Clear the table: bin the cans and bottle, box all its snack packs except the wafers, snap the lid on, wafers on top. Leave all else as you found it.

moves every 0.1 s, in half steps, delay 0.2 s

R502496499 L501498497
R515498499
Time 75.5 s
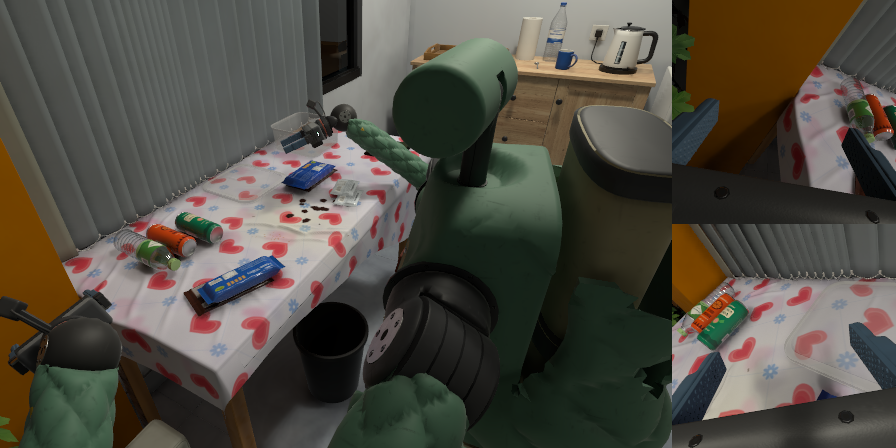C533 R449631568409534474480520596110e600681553 L379623372434539564560478577110e452642224

R536500501502502499500
R564502501504506498500
R587502501505506497500
R601506503507508497500
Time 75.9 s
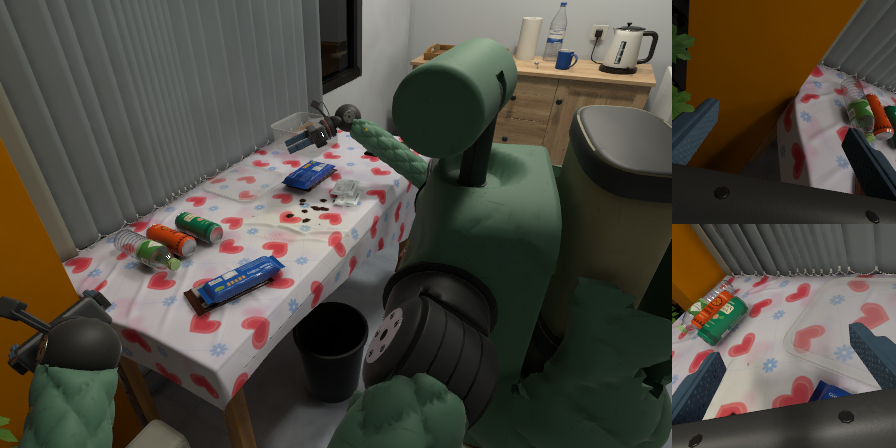C533 R457631569409534476482519597110e605684549 L378623372434539564560478577110e452642224

R608506504507508497500 L502498499
R611508505507508497500
R611508505507508497500
R608506504507508497500
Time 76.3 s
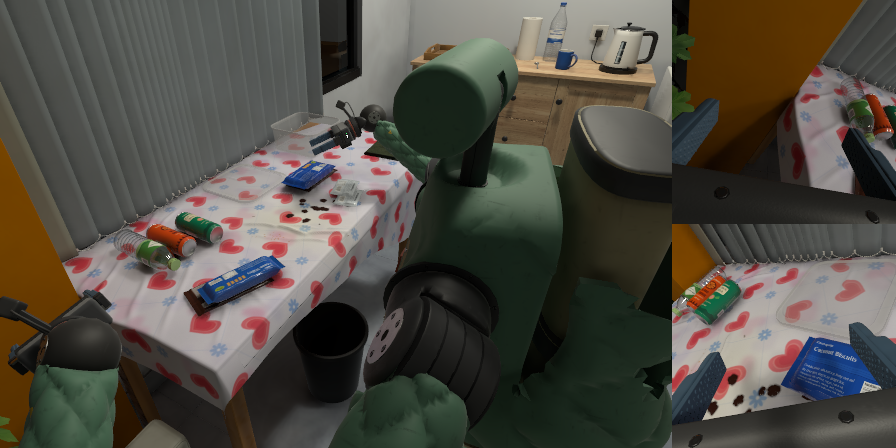C533 R479633570409537484488515598110e617691536 L379623372434539564560478577110e452642224

R608506504505506496500
R608508504505506496500
R608508504507508497500
R610508503507508497500
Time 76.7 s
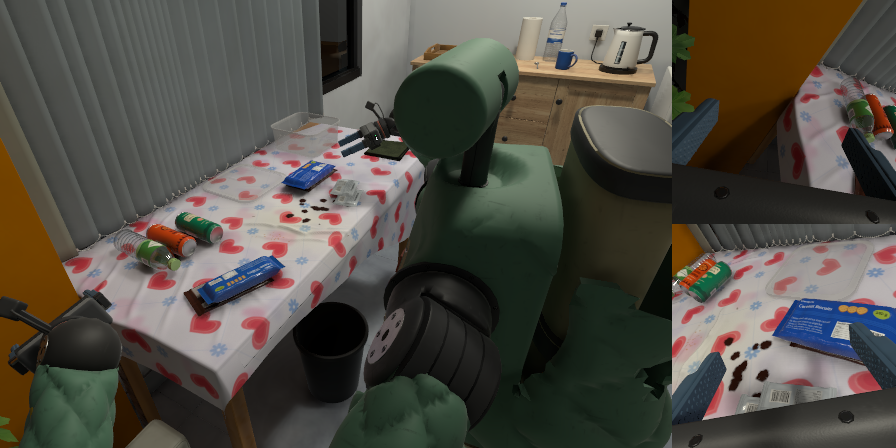C533 R502635571409540490494511599110e627697522 L379623372434539564560478577110e452642224

R610510503505508496500
R608512504505508496500
R608514504505506497500
R607516502504506498500
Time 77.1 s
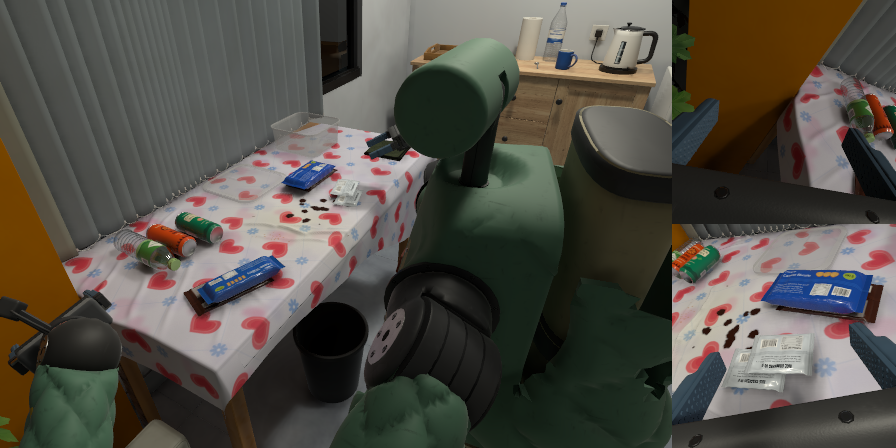C533 R525638572410543498501506600110e636701506 L379623372434539564560478577110e452642224

R612518503503508496500
R608520500503508496500
R606520501503508496500
R606522501503508496500
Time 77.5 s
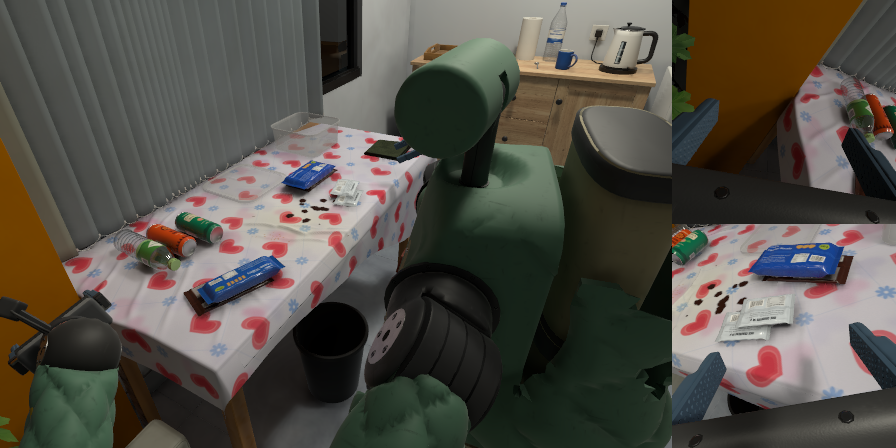C533 R548641572411545504507503600110e642704491 L379623372434539564560478577110e452643224

R608524500503508496500
R608526500503508496500
R607528498501508497500
R606530499501508497500
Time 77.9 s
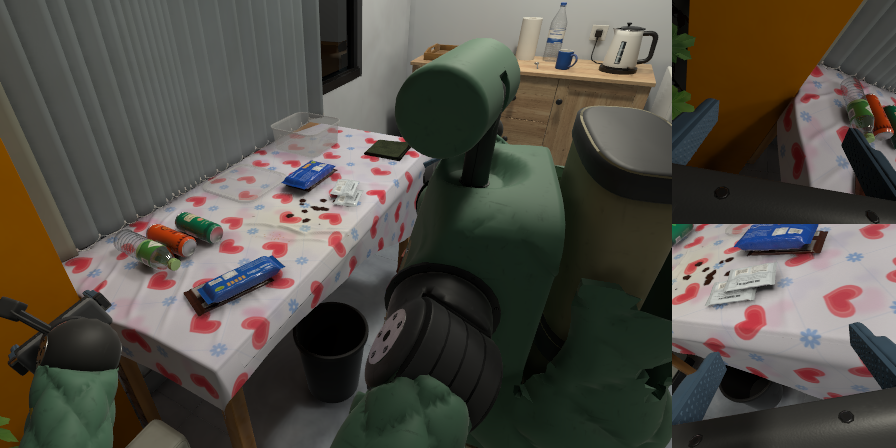C533 R571647572412547511513501599110e647704477 L379623372434539564560478577110e451643224

R605532497501508497500
R605532497501508497500
R602534496500506496500
R600534497498506496500
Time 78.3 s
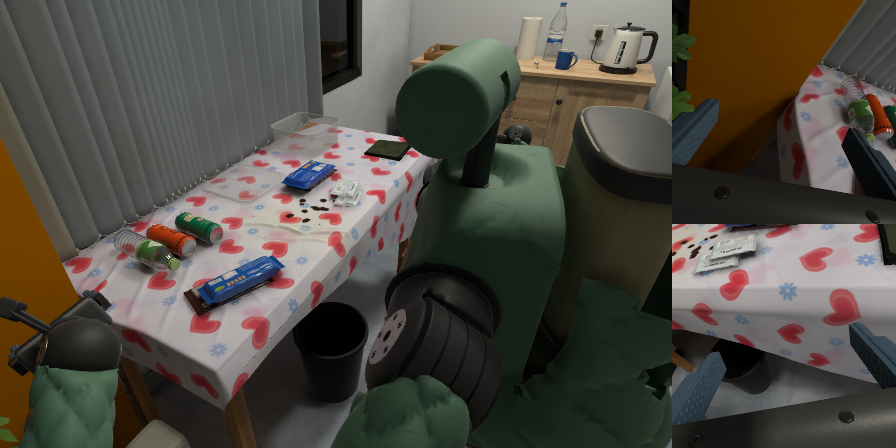C533 R593653571414548516519500598110e651704464 L378623372434539564560478577110e451643224

R598534496499508498500
R582528496499508498500e504498467
R561520498
R533512500499502498500
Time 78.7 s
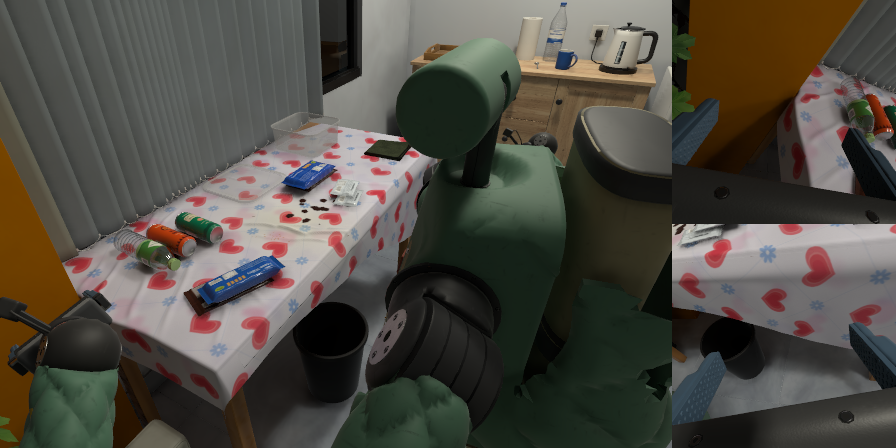C533 R613660570415549521524500597110e653703455 L379623371434539564560478577110e451643224

hold
hold
hold
B500499500
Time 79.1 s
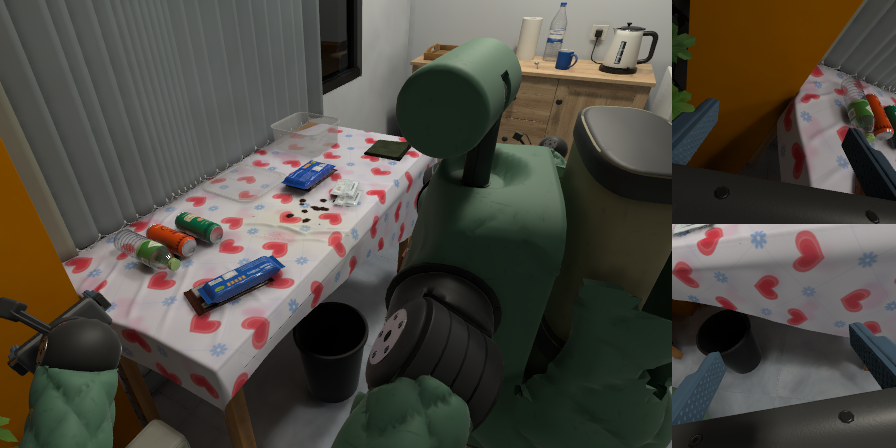C533 R617662570416550521525500597110e654702454 L378623372434539564560478577110e451643224

B499495500
R503500501 B497490500
B496484501
B495479501
B494474501
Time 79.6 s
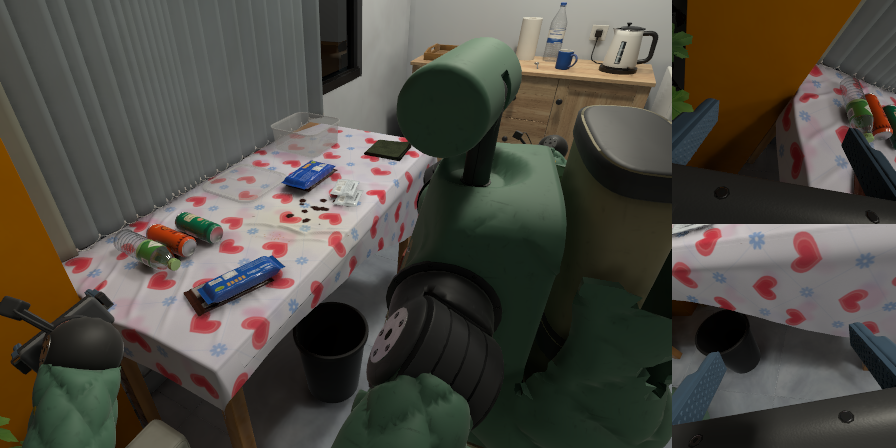C533 R619662572416550521525500597110e656702457 L380623374434539564560477577110e453643228

B492469501
B491464501
B490459501
B489455501
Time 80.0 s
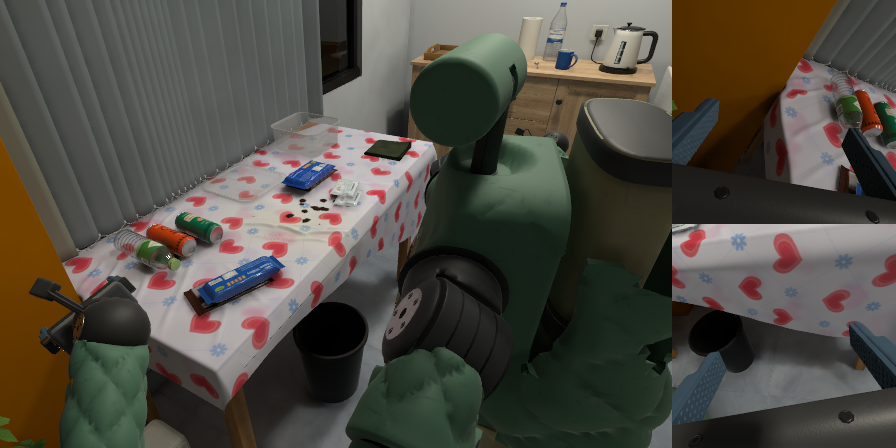C533 R624662583416550521524500597110e663702469 L386623383433539564560477577110e461643239

B488450501
B488447501
B487444502
B485440502
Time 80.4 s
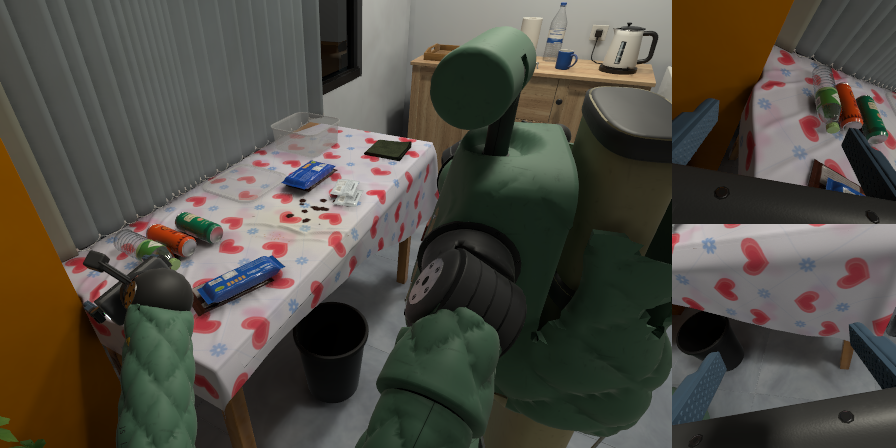C533 R635662601416550521524500597110e674702487 L397623401433539563560478577110e472643256

B484436502
B484434502
B483431502
B483431502
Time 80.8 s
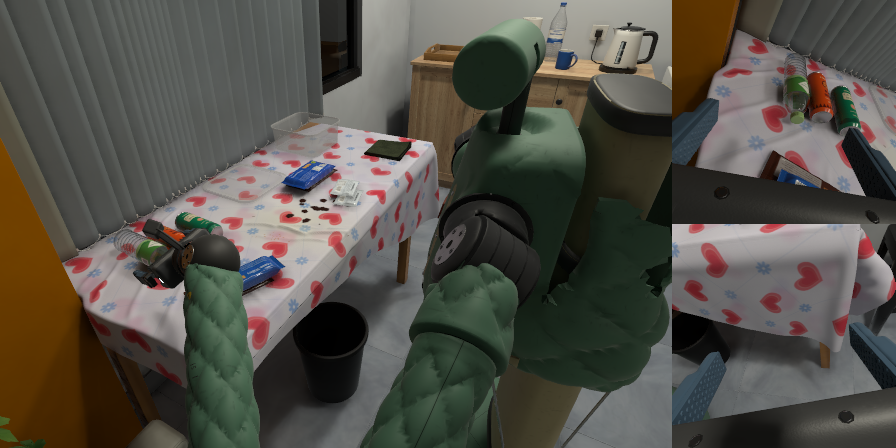C533 R647662623416550520523500597110e688702511 L411623422433539563559478577110e488643279

B483427502
B483426502
B482427502
B482426502
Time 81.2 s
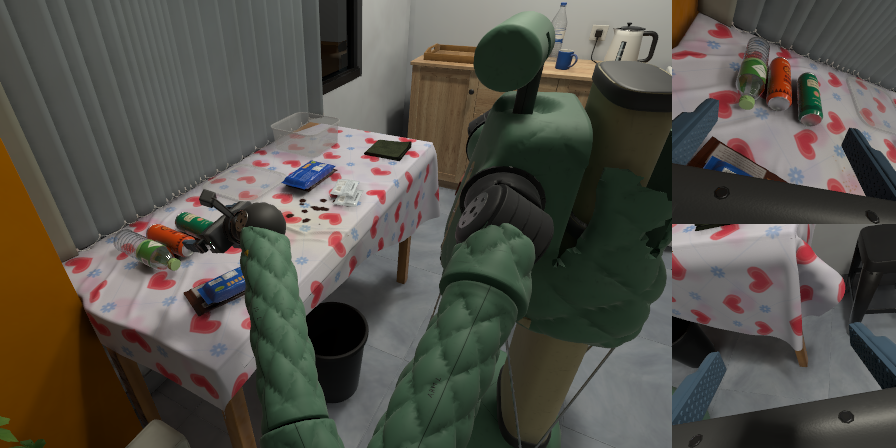C533 R664662654416550520523500597110e703702539 L429623451432539563559478578110e505643305

B482425502
B482427502
B482425502
B483429502
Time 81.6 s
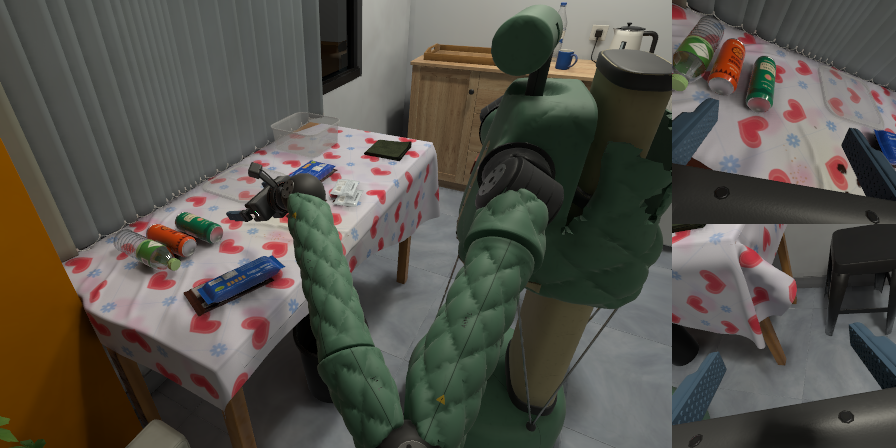C533 R678662679416550519522500597110e720702567 L444623474432539562558478578110e523643333

B483428502
B483432502
B484433502
B484435502
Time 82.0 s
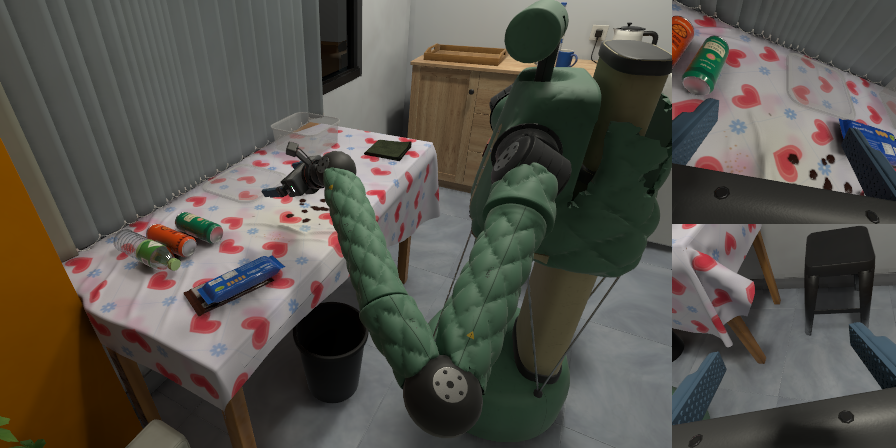C533 R692662706416550519522500598110e735702594 L460623501432539562558478578110e539643358

B485438501
B486443501
B487446502
B488449502
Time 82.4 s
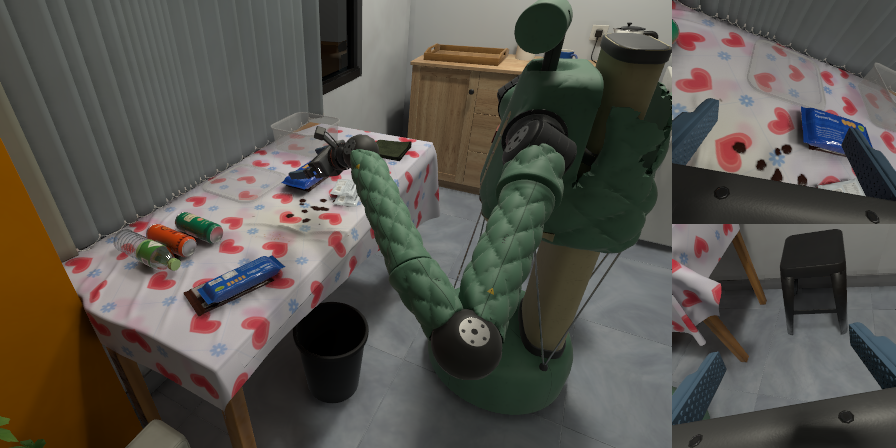C533 R706662731415550518521500598110e748702618 L474622524431539561558478579110e553643382

B489454501
B489457501
B491462501
B492466501
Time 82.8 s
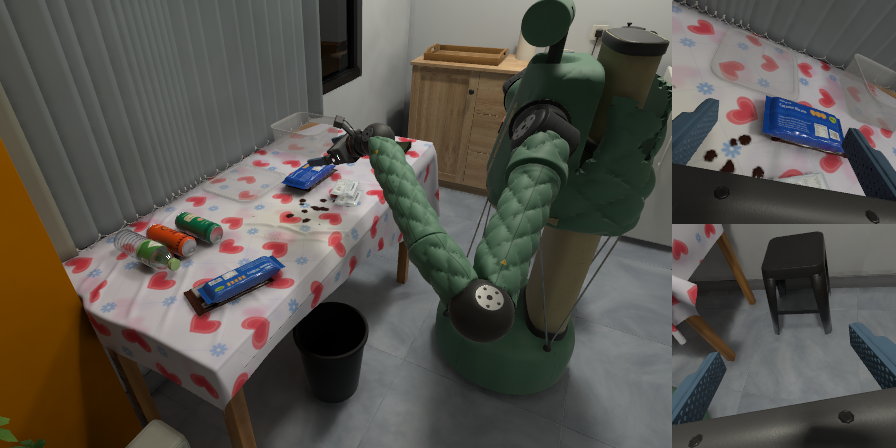C533 R715662749415550518521500598110e758702636 L485623542431539561557478579110e564643399

B493472501
B494477501
B496482500
B497487500
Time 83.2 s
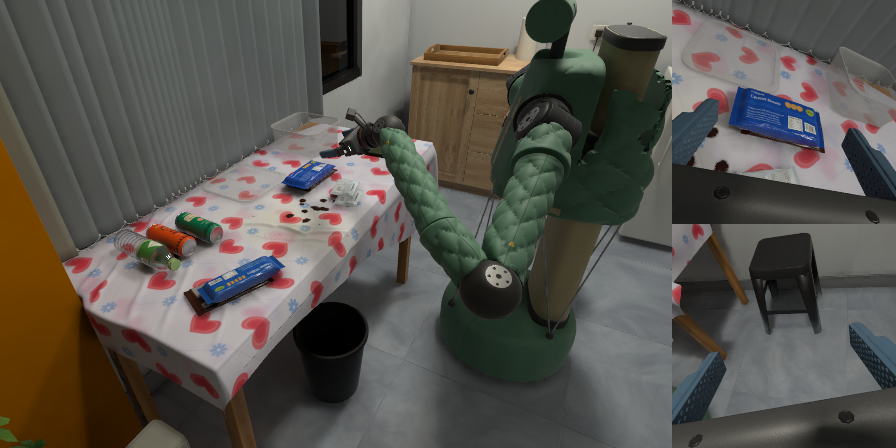C533 R722662762415550518520500598110e764702648 L492623553431539561557478579110e571643410

B498493500
hold
hold
hold
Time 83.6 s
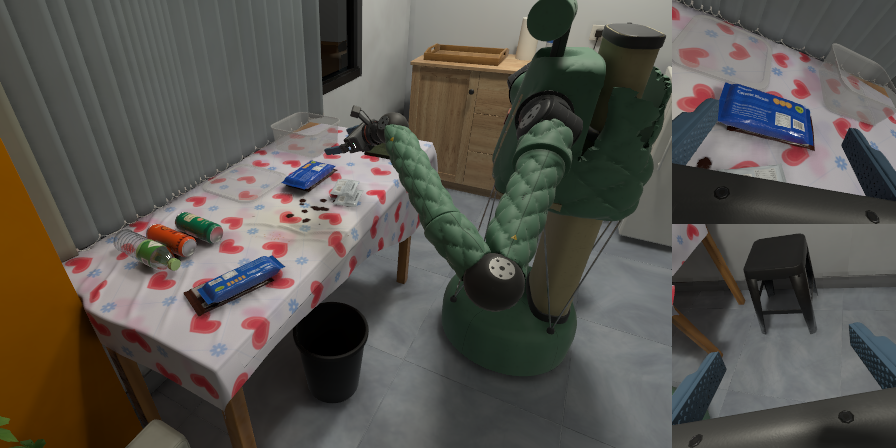C533 R724662766415550518520500598110e766702651 L494623558431539561557478579110e573643413

hold
hold
hold
L498494501501500502500
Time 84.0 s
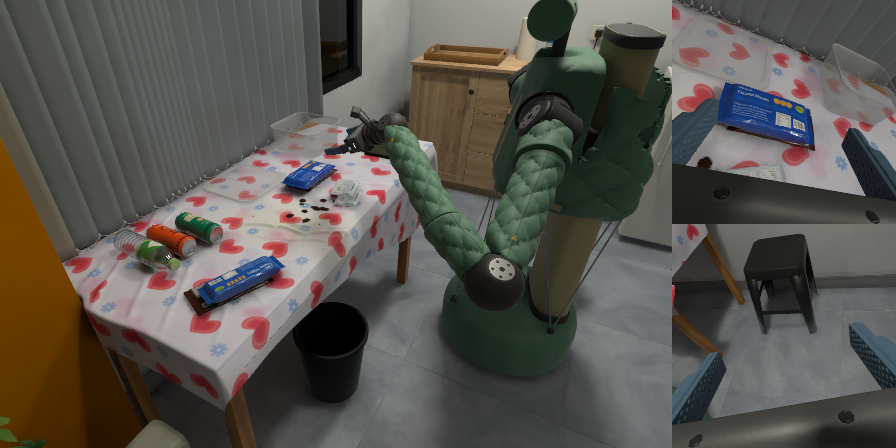C533 R724662766415550518521500598110e766702651 L494623557431539561557478579110e573643413

L490490498504498503500
L481482498507496506500e498498501
L471476496510494506500e496494500
L464468495513492509500e493494503
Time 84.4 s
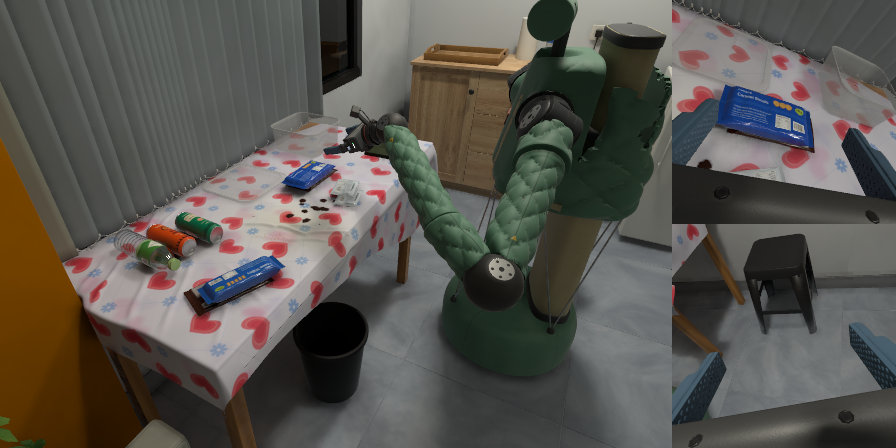C533 R724662766415550518521500598110e766702651 L492622557430537561557477579110e573643413

L457462494515492513500e493498503
L449454491518492516500e493498503
L446450488519494517500e495500503
L442444485520494519500e491496504
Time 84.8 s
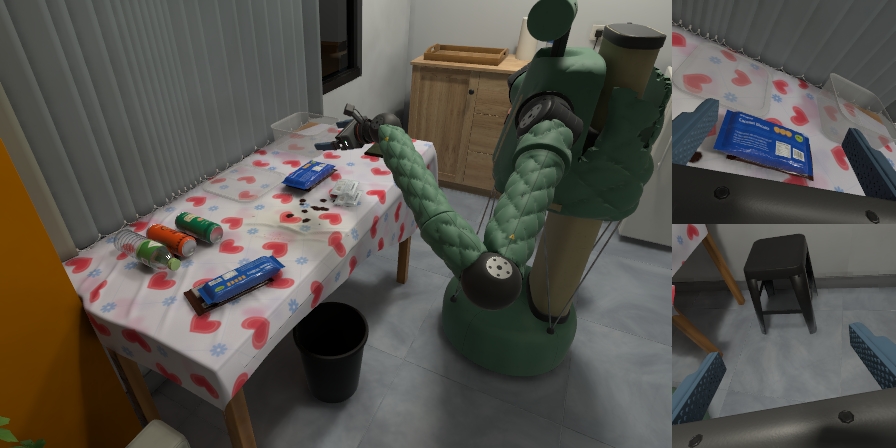C533 R724662766415550518521500598110e766702651 L483615556424526560554473580110e571642414

L440440486522494523500e489494505
L442438485523496525500e489496505
L444438484521500526500e489496505
L446438484521502526500e487496506
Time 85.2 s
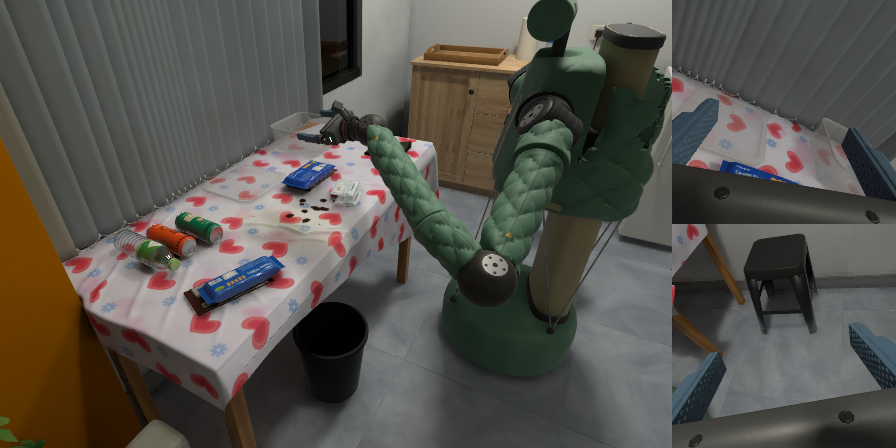C533 R724662766415550518521500598110e766702651 L470604553420505559555469578110e569641415

L448440485518504525500e485496509
L455446488514508524500e485496509
L457452489509512524500e485496509
L461460492505514524500e486494507
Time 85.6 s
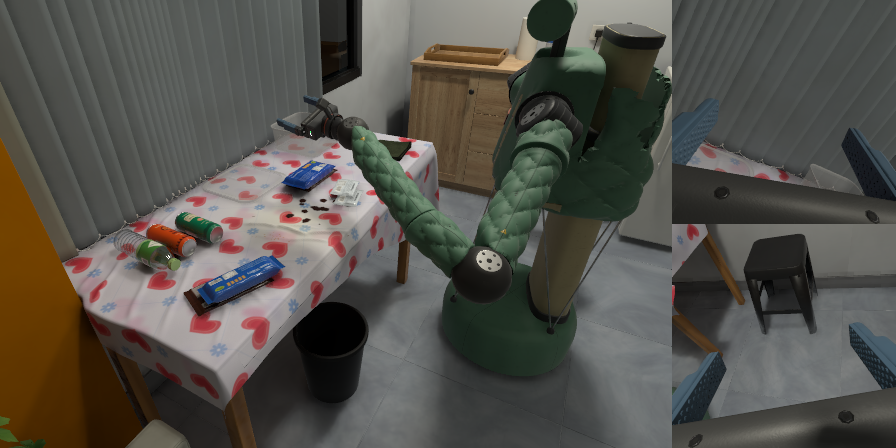C533 R724662766415550518521500598110e766702651 L458592549422483560562469572110e566639416

L464472495499516522500e483492510
L465484497494518516500e483492510
L463498497488518512500e483492510
L463512497484518508500e483492510
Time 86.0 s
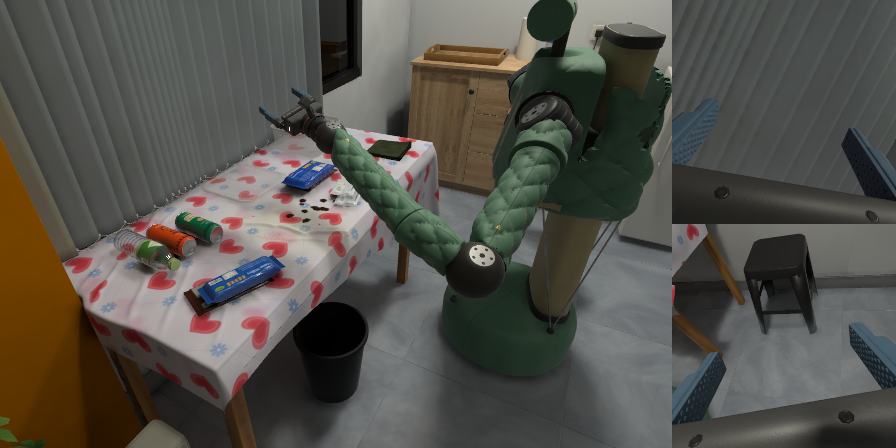C533 R724662766415550518521500598110e766702651 L450585548433470568574479563110e562637418

L462526494478518504500e484486508
L457538489472514498500e484486508
L454550482470510492500e484484508
L450560477467508487500e486484507
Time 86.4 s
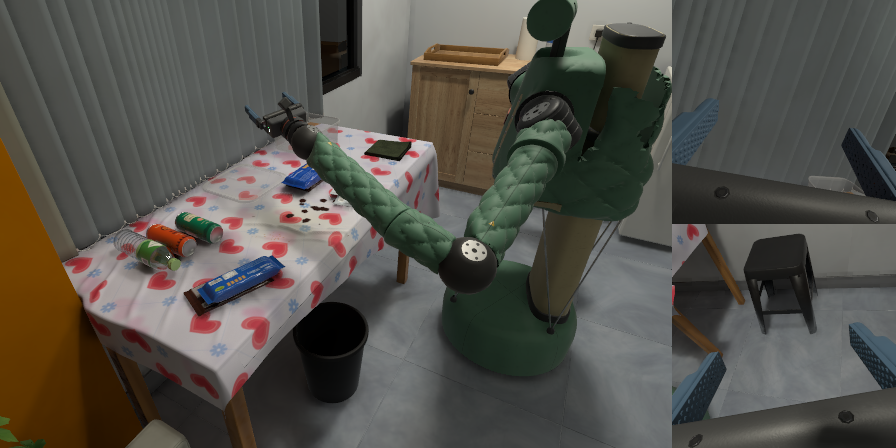C533 R724662766415550518521500598110e766702651 L441589547444477580583490555110e559635420

L448564469466504485500e486482507
L445572459465498481500e486482507
L445572449465494477500e487484506
L445570440465490477500e487482506
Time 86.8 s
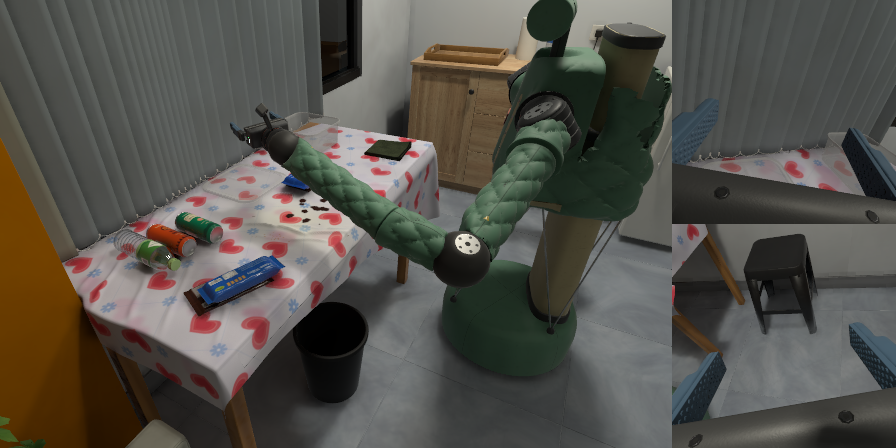C533 R724662766415550518521500598110e766702651 L430603541447501585585495553110e556632422

L446570433465486477500e487482506
L450566426467482476500e489484505
L455560424470478474500e486490509
L459552422472478478500
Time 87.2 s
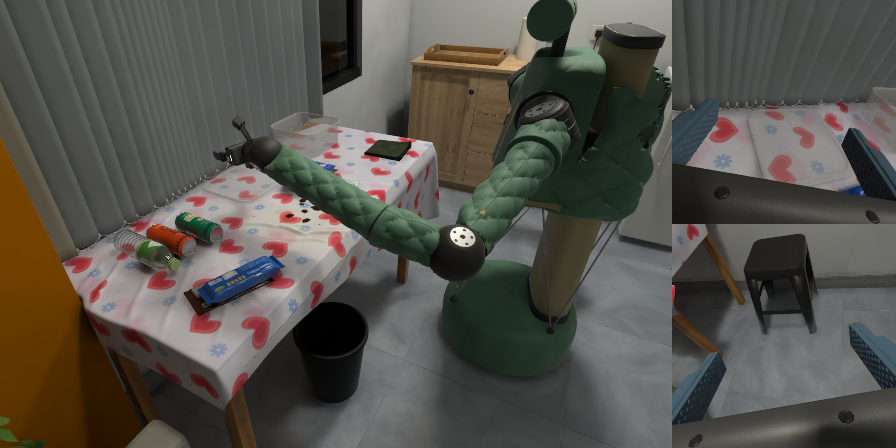C533 R724662766415550518521500598110e766702651 L418619527444531577579495561110e554629423

L463546422475478481500
L469538426478478482500
L476530431479478483500
L481522441482480486500e492494506
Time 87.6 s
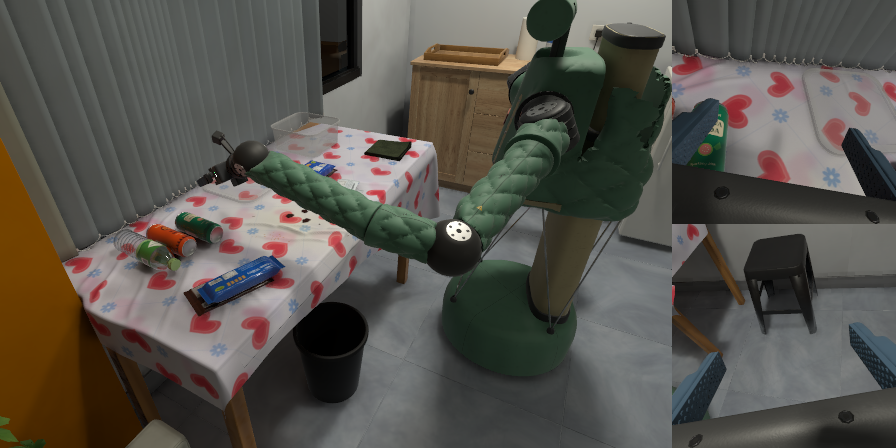C533 R724662766415550518521500598110e766702651 L409631510440553559568496573110e552626423

L486516447486482489500e494498505
L488514457489486492500e495500504
L492508469491490495500e495500504
L498504481494492496500
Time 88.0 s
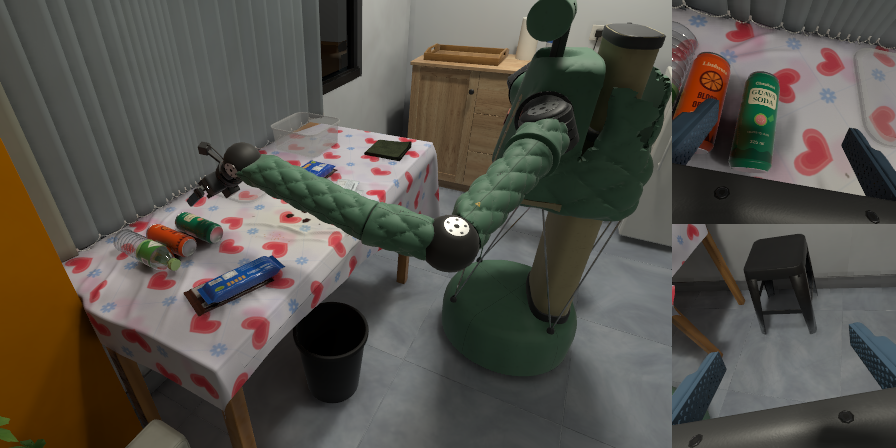C533 R724662766415550518521500598110e766702651 L404636498439565544557498582110e551625424

L501498493
L502496499
hold
hold
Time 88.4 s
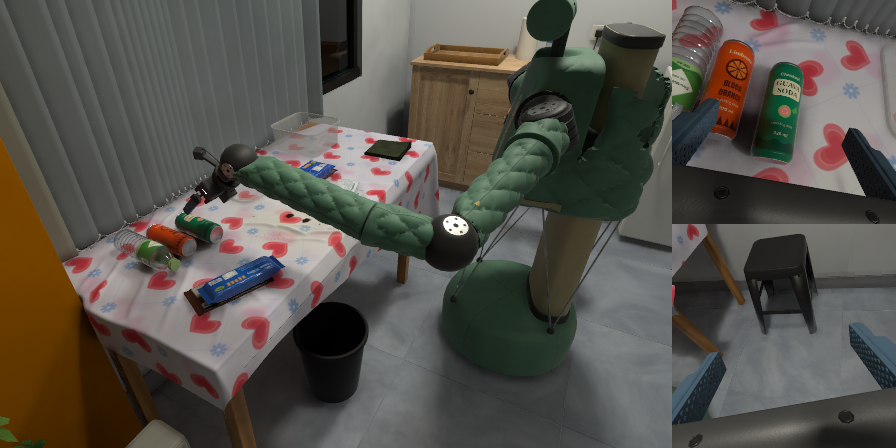C533 R724662766415550518521500598110e766702651 L403638494438568539553500585110e551625424

hold
hold
L504492503
L505490502
L505492502
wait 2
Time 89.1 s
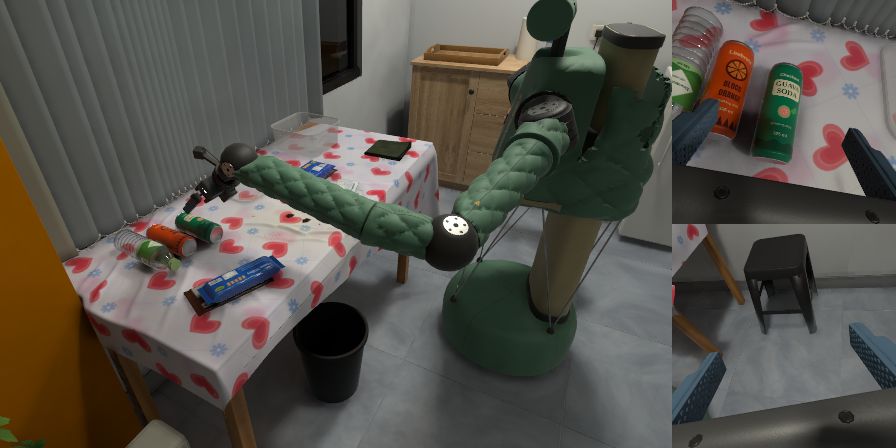C533 R724662766415550518521500598110e766702651 L404637494438568539553500585110e551624424

L500514504500500500464
L496534506500502500500
L494560510
L490574511
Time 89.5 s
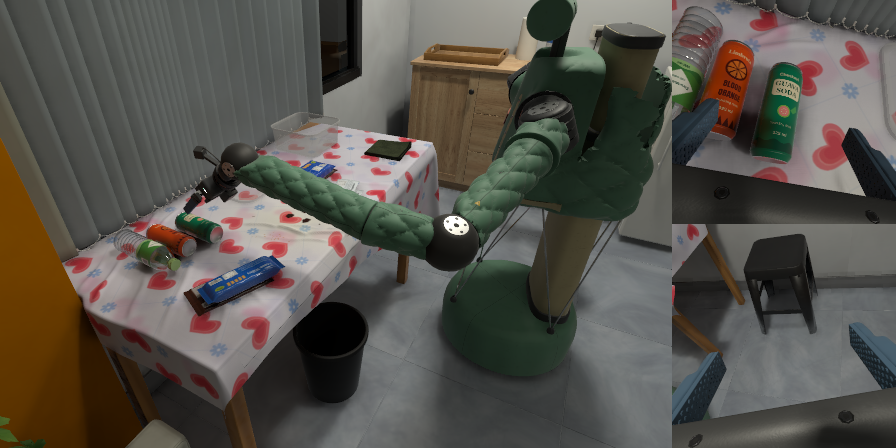C533 R724662766415550518521500598110e766702651 L404639495438568539553500585110e551626425

L484578514
L476570520
L470558525
L468546526
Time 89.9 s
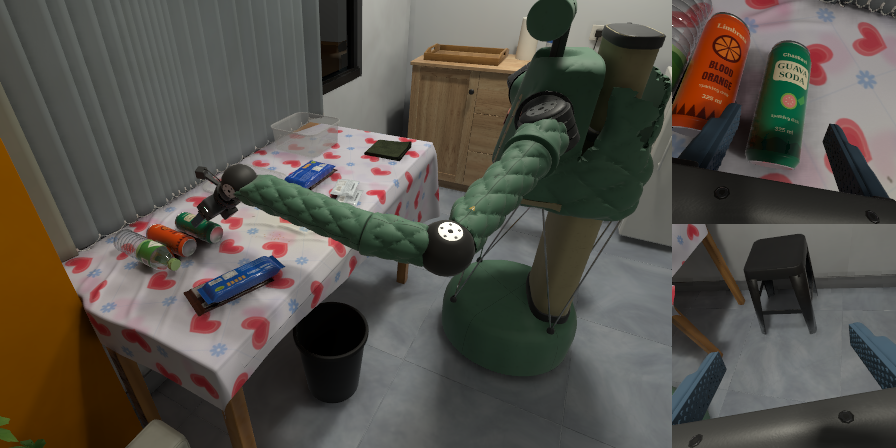C533 R724662765415550518521500598110e766702651 L400655497439568540554500584074e549632428

L474528519
L482518513
L493506508
L499498503
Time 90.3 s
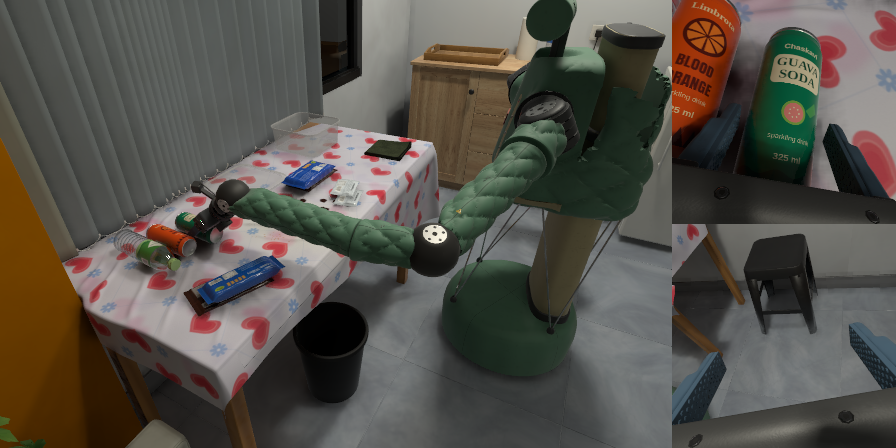C533 R724662766415550518520500598110e766702651 L394665501439568540554500584074e544636434

hold
L503496501500502500479
hold
hold
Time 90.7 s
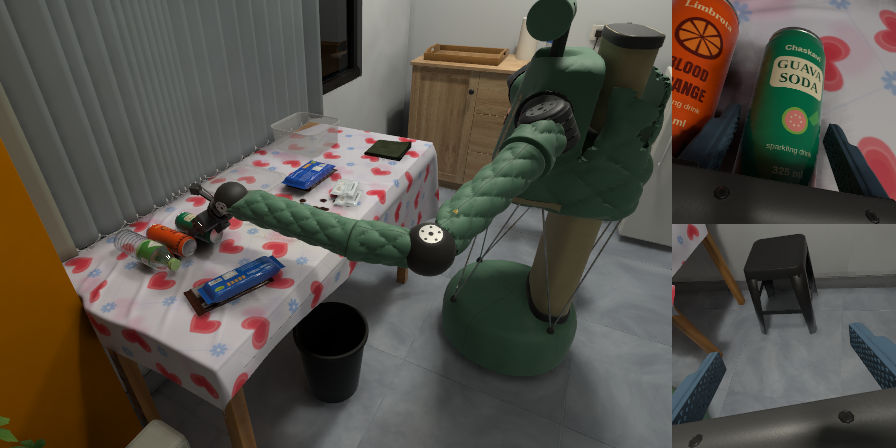C533 R724662766415550518521500598110e766702651 L393666502439568540554500584074e543636434

hold
L501492502
L501474502498500501496
L503450501
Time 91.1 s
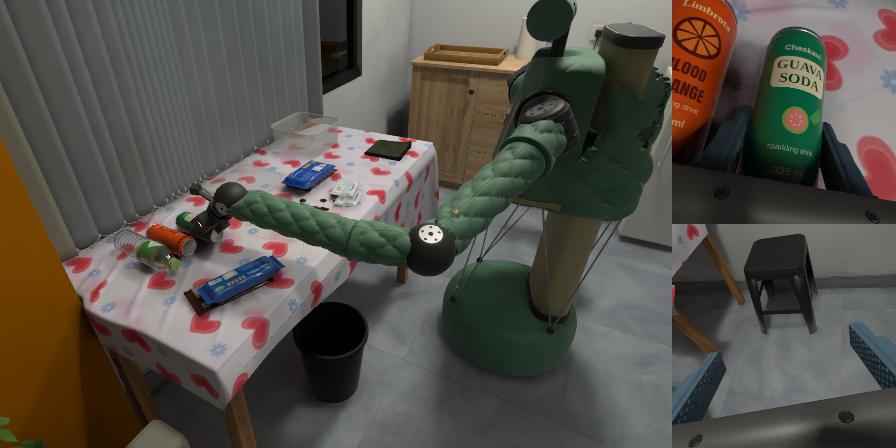C533 R724662766415550518521500598110e766702651 L393666502439568540555500584056e543636434

L503426501
L503414501
L503424501
L502444499
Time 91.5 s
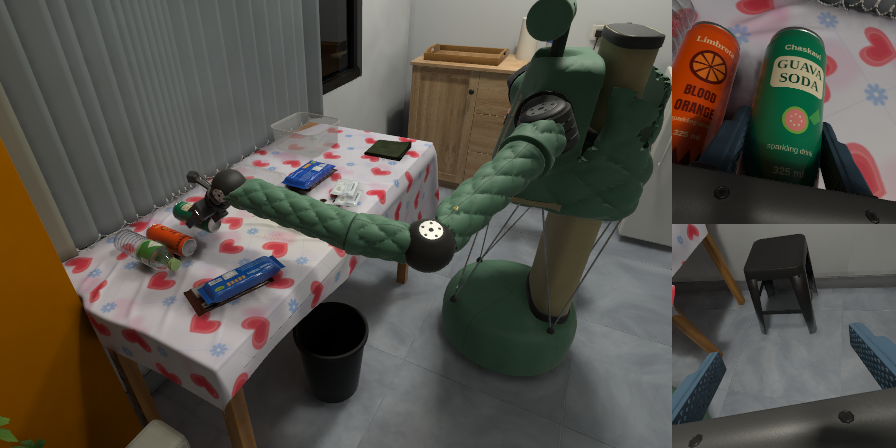C533 R724662766415550518521500598110e766702651 L393651502439568540555500584056e542632434

L501470502
L501488502
hold
hold
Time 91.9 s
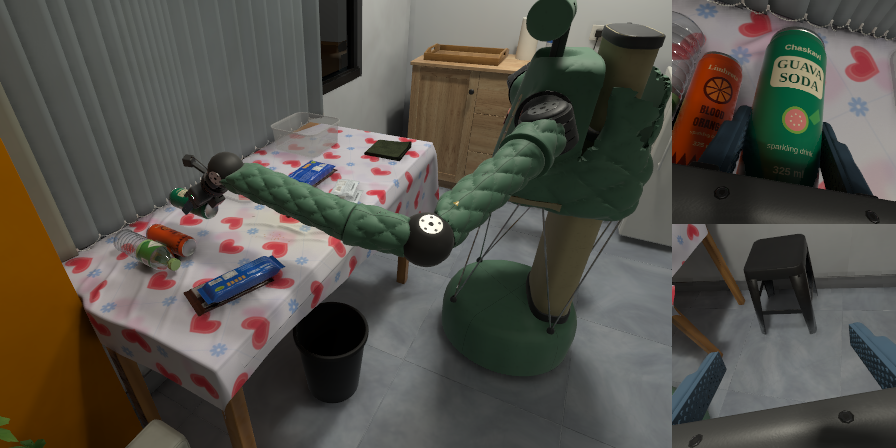C533 R724662766415550518521500598110e766702651 L393646502439569540555500584056e541630434

hold
Le497516508
Le497530512
Le497540517
Le495546522
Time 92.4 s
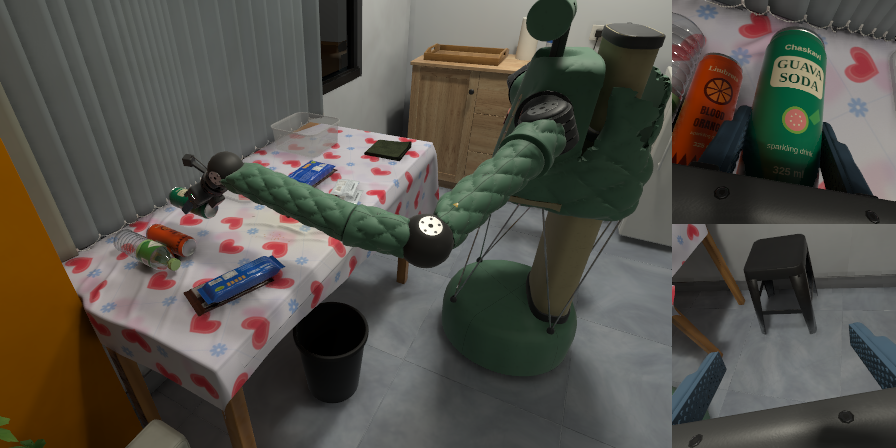C533 R724662766415550518521500598110e766702651 L393646502439568540555500584056e541633435

Le494548525
Le493548528
Le492548530
Le493548532
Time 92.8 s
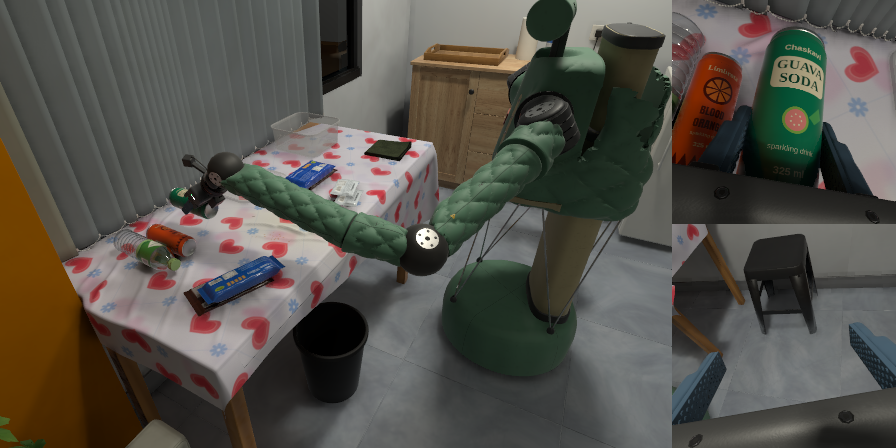C533 R724662766415550518521500598110e766702651 L393646502439568540555500583056e541642440

Le493550537
L503496501e492550539
L502496499500498500500e491548542
Le490548545
